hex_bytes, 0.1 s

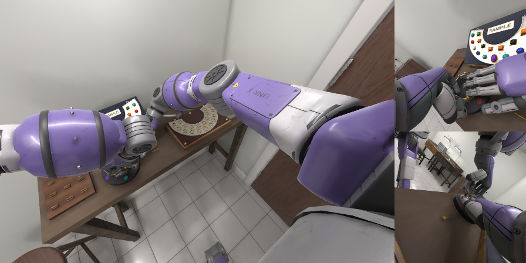R -211 520 319, -28 94 -19, -46 -30 -84, 30, tips 55 104 74, 27 144 96, 4 153 102, -17 145 97. L -236 467 217, 0 100 -1, 100 0 2, 6, tips 17 -32 106, 18 -62 108, 6 -43 74, -10 -40 66. Base. Head -34 52. Camera 509, 0 78 62, 100 0 0

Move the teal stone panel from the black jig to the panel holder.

800800800800800800D978008008008008008008008008008008008007F57F37737FE81E856F1A800800800800800800800800800800800800800800800800800
